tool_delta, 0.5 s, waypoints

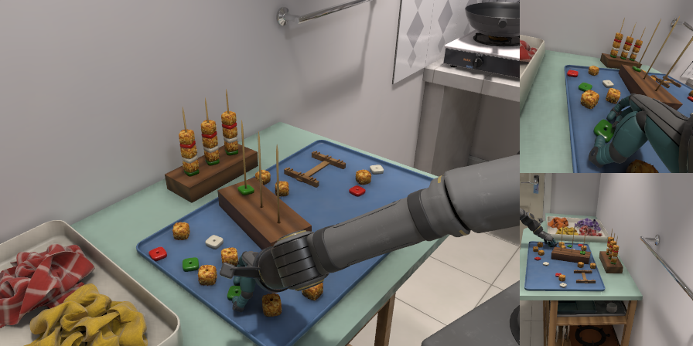R -68 572 570, -47 88 -1, -2 0 100, 19, tips 14 17 90, 14 61 91, 5 37 62. Base. Camera 578, -2 51 86, 100 5 0

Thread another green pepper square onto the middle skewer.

R498500504500500500481t501505499i501492498m500500497 B500500500
